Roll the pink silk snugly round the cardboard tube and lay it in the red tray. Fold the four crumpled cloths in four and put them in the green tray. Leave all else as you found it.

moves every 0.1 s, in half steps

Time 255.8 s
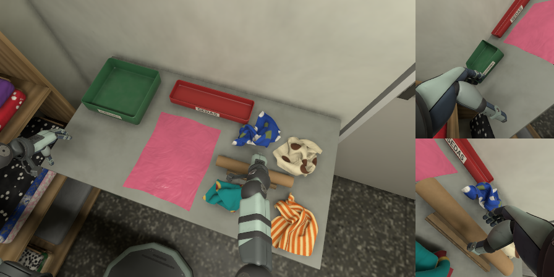C566 R541724321500600500530500595062t513503604i517579605m503577605r490578602e524651232 L376690326500600499466499406081t513510603i518411604m503411605r489410602e316649265

R499532496t499500500i500497500r500499500
R499528496t500502500i500499500m500499500r500498500
R500518498t500498500i500498500m500499500
R500508498
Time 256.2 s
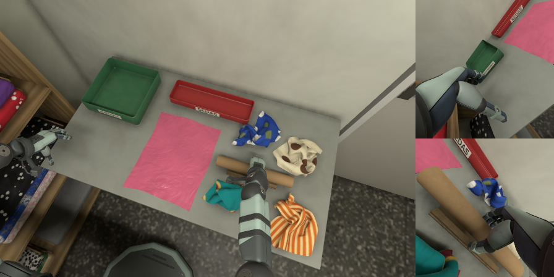C566 R541730321500600500530500595058t513506605i517576605m504576605r490576602e525654233 L376690326500600499466499406081t513510603i518411604m503411605r489410602e316649265

R499502498
hold
hold
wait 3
R501496496
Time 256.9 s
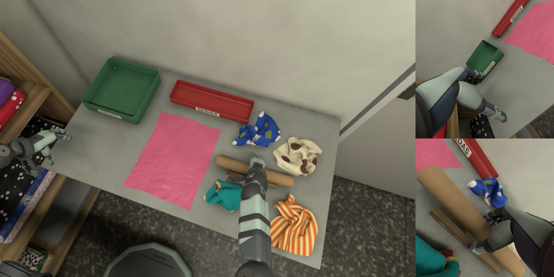C566 R541731321500600500530500595058t513504605i517574605m504575605r490575602e525654233 L376690326500600499466499406081t513510603i518411604m503411605r489410602e316649265

hold
R499498498
hold
Rt500502500i500498500m500498500r500498500
Rt500501500i500499500m500499500r500497500
Rt500506500i500497500m500498500
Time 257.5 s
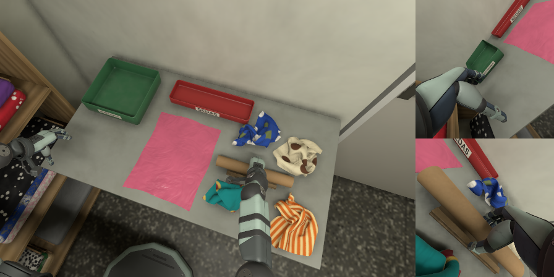C566 R541730321500600500530500595056t513505605i517573605m504574605r490574602e525654233 L376690326500600499466499406081t513510603i518411604m503411605r489410602e316649265

Rt500501500i500499500
Rt500502500i500499500
Rt500499500i500499500m500498500
Rt500501500i500498500r500498500
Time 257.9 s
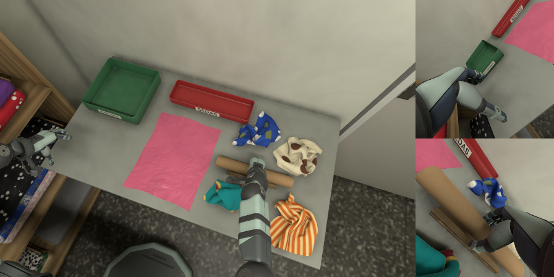C566 R541730321500600500530500595052t513508605i517572605m504572605r490572602e525654233 L376690326500600499466499406081t513510603i518411604m503411605r489410602e316649265

Rt500503500i500496500m500495500r500496500
Rt500504500i500498500m500499500
Rt500501500m500499500r500499500
Rt500501500i500499500m500499500r500499500
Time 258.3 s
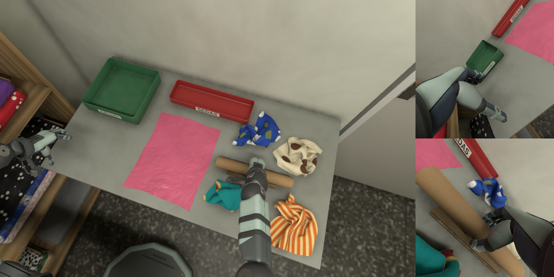C566 R541730321500600500530500595047t513510605i517569605m504570605r490569602e525654233 L376690326500600499466499406081t513510603i518411604m503411605r489410602e316649265

Rt500506500i500496500m500497500
Rt500501500i500499500m500499500
Rt500503500i500496500m500496500r500496500
Rt500503500i500498500m500499500r500494500
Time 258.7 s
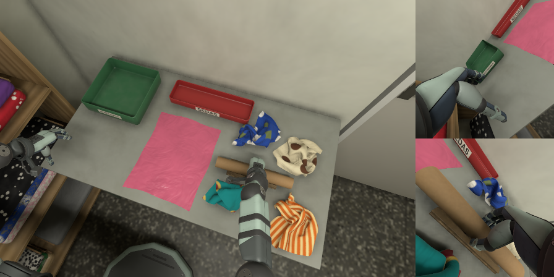C566 R541730321500600500530500595043t513512605i517567605m504568605r490567602e525654233 L376690326500600499466499406081t513510603i518411604m503411605r489410602e316649265

Rt500509499i500495500m500498500
Rt501515497i500494499m500497499r500499500
Rt501515497i500493499r500498500
Rt500515497i500492499m500495499
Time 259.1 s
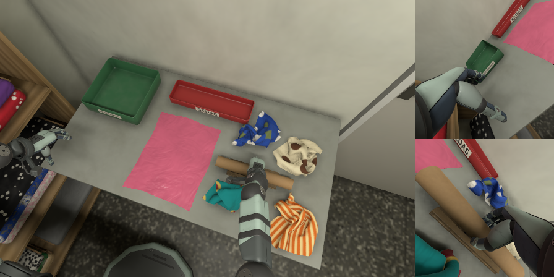C566 R541730321500600500530500595039t513514604i517566605m504567605r490566602e525654233 L376690326500600499466499406081t513510603i518411604m503411605r489410602e316649265

Ri500491499
Rr500497499
hold
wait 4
R500482498
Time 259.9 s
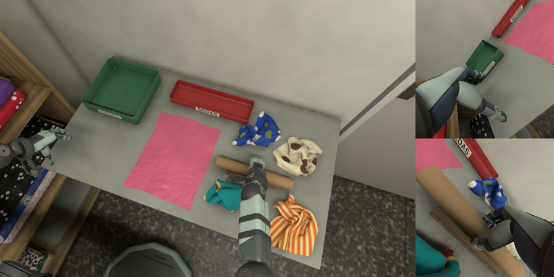C566 R541730321500600500530500595039t513514604i517566605m504566605r490566602e525654233 L376690326500600499466499406081t513510603i518411604m503411605r489410602e316649265

R499464498
R492448500
R481444501
R466452506
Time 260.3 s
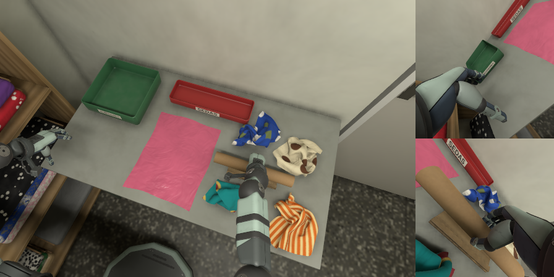C566 R538719321500600500530500595039t513514604i517566605m504566605r490566602e523649231 L376690326500600499466499406081t513510603i518411604m503411605r489410602e316649265

R450468510500502498500
R437480513
R428486515500502500500
R426490514500504500500
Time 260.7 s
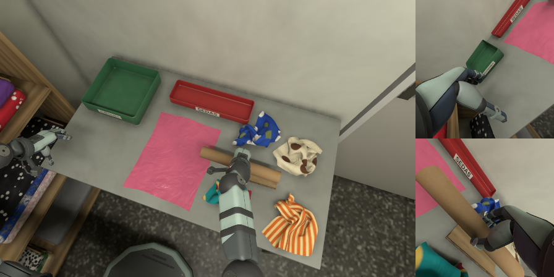C566 R523716325500600500532500595039t513514604i517566605m504566605r490566602e518644234 L376690326500600499466499406081t513510603i518411604m503411605r489410602e316649265

R426490514e471494524
R427492512500502500500
R425496510
R429498504500502500500
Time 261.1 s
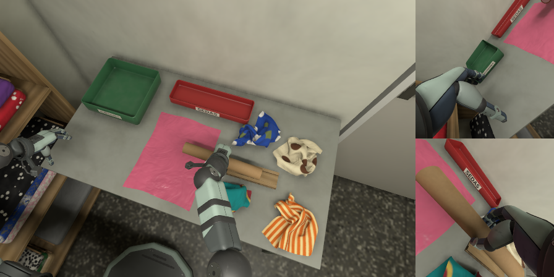C566 R507714328501600500533500594039t513514604i517566605m504566605r490566602e511642239 L376690326500600499466499406081t513510603i518411604m503411605r489410602e316649265

R428502500
R427510496
R427512494
R428514492t499514498r500498500
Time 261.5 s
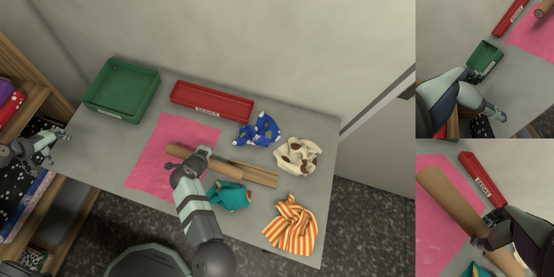C566 R490717327501600500534500594039t513514604i517566605m504566605r490566602e503640243 L376690326500600499466499406081t513510603i518411604m503411605r489410602e316649265

R427514494
R427514494
R426512491
R428512492
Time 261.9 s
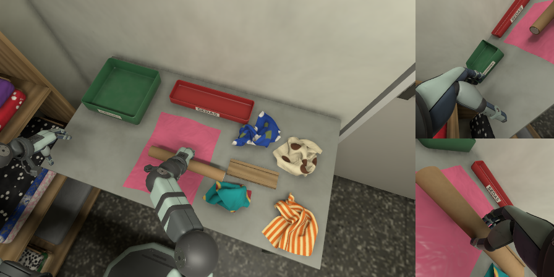C566 R474720326500600500534500594039t512514604i517566605m504566605r490566602e494640248 L376690326500600499466499406081t513510603i518411604m503411605r489410602e316649265

R430512492502502500500e459510524
R434512493e459512523
R442510493500500500500e458510518
R456508493e467508514
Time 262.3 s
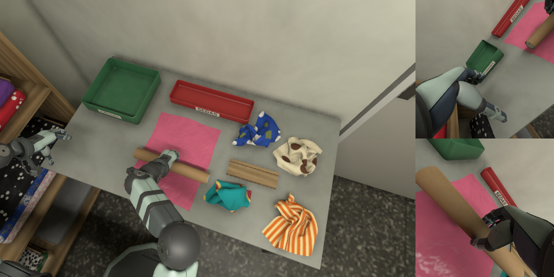C566 R461723325501600500534500594039t512514604i517566605m504566605r490566602e485641252 L376690326500600499466499406081t513510603i518411604m503411605r489410602e316649265

R470504494
R488500497
hold
hold
R500498498
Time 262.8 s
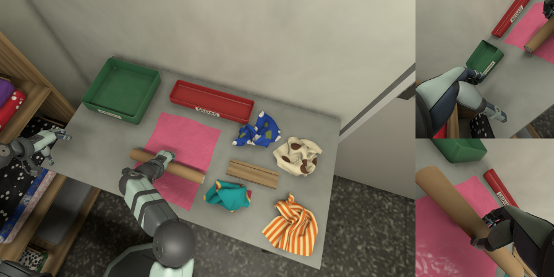C566 R457724325500600500534500594039t512514604i517566605m504566605r490566602e483642253 L376690326500600499466499406081t513510603i518411604m503411605r489410602e316648265

hold
R500502498
R500506498
R500510500500502498500
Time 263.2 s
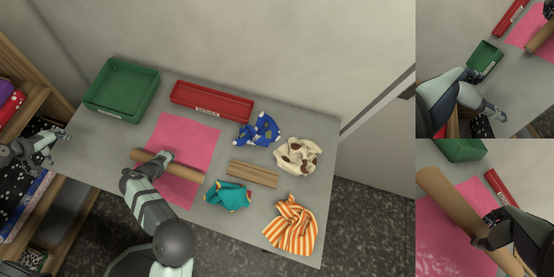C566 R456725325500600500535500594039t512514604i517566605m504566605r490566602e482642253 L376690326500600499466499406081t513510603i518411604m503411605r489410602e316649265

R498514501
R496516501
R498516500
R500510500500502500500
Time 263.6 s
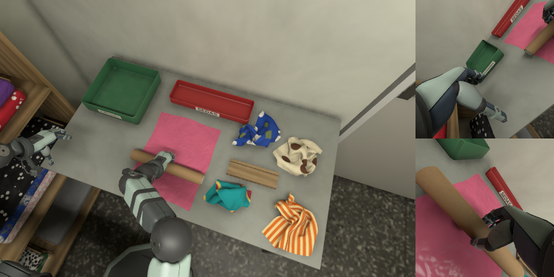C566 R456728326501600500535500594039t512514604i517566605m504566605r490566602e481645255 L376690326500600499466499406081t513510603i518411604m503411605r489410602e316649265

R500504498
R500502498
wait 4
R501498496
hold
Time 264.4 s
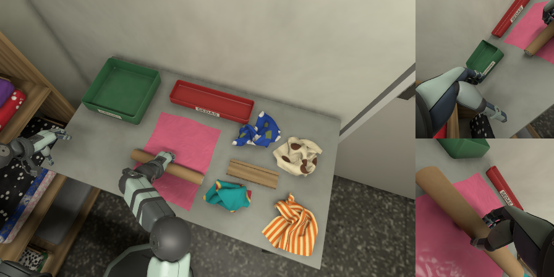C566 R456729326501600500536500593039t512514604i517566605m504566605r490566602e480645256 L376690326500600499466499406081t513510603i518411604m503411605r489410602e316648265

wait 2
R501500496
R501502496
R503504497
R502504499
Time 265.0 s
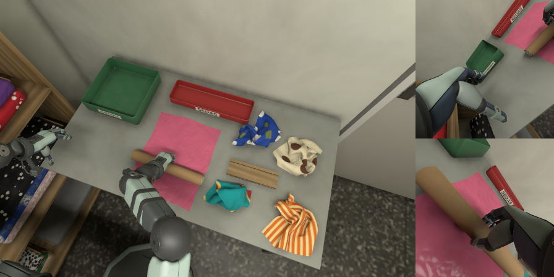C566 R456730326501600500536500593039t512514604i517566605m504566605r490566602e480646256 L376690326500600499466499406081t513510603i518411604m503411605r489410602e316648265

R500504498
R500502498
R501502496
R501504496t501515498m500496500
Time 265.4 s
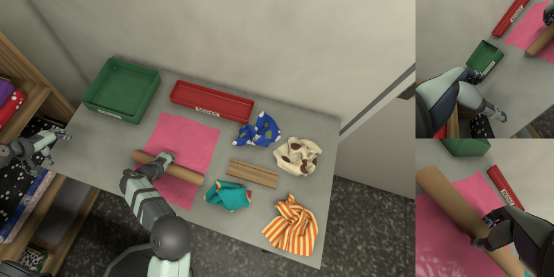C566 R456731326501600500536500593039t512514605i517566605m504566605r490566602e480646256 L376690326500600499466499406081t513510603i518411604m503411605r489410602e316648265

R500504498
R502502499
R502502499
R501504496
